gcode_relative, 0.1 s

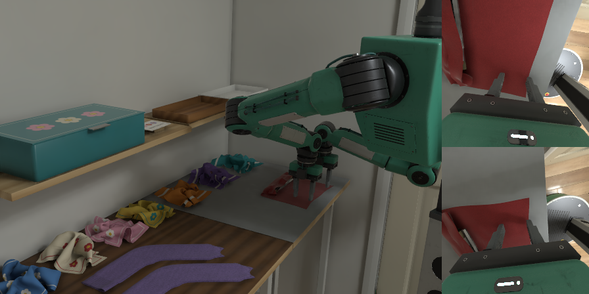R 506 -226 23, 0 -1 -100, -96 -28 1, 49. L 464 -72 24, 0 1 -100, -96 -29 -1, 48. Base. Camera -526 1200 689, 72 -63 -30, -65 -76 3

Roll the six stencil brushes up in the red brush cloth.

T1 G91 G1 X0.1 Y0.3 Z-0.7
T2 G91 G1 X0.0 Y-0.1 Z-0.5 A-0.2 B0.1 C0.0 S48.4
